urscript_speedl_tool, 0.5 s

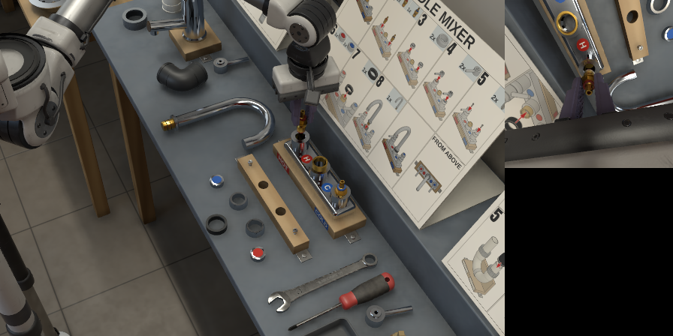R 96 979 931, -1 100 0, -96 -1 -27, 16. Base. Camera 1108, 0 77 64, 100 0 0

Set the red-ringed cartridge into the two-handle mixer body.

speedl(in_tool([0.000, -0.001, 0.042, 0.00, 0.00, 0.00]), a=5)
rq_move(255)
set_base([0.000, 0.000, 0.000])
